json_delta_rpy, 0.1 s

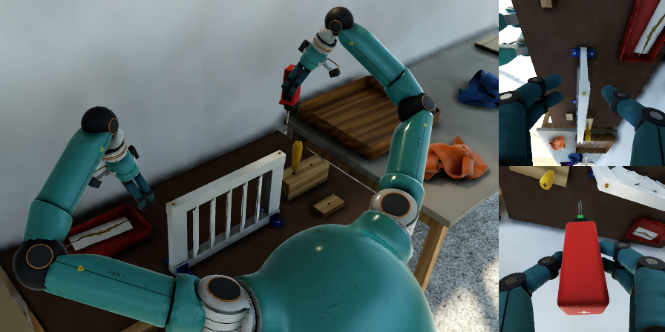R 558 -333 1198, 39 19 -90, -41 91 2, 36, tips 0 -26 144, 12 26 146, -12 26 146. L 472 198 1097, 4 -31 -95, 100 8 1, 48, tips 0 33 145, 12 -32 146, -12 -32 146. Base. Camera -460 610 1935, 63 -50 -60, -59 -81 6

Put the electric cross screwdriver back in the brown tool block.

{"right": {"position": {"x": 4.1, "y": -21.4, "z": -3.4}, "rotation": {"roll": 0.1, "pitch": 0.0, "yaw": -2.0}, "grip": 0.17}}
